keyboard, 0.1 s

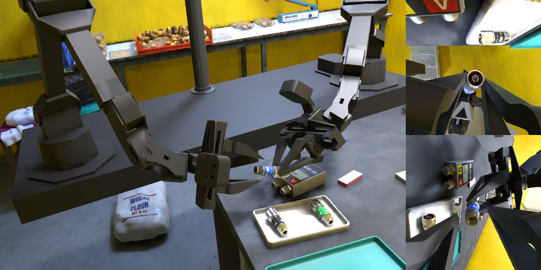R 62 346 535, 90 36 23, 23 -87 43, 38. L 105 359 550, -76 40 -50, 39 -34 -86, 20. Camera 1245, -5 45 89, 99 10 0

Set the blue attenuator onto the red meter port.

R> d8 f3 w2 L> x5
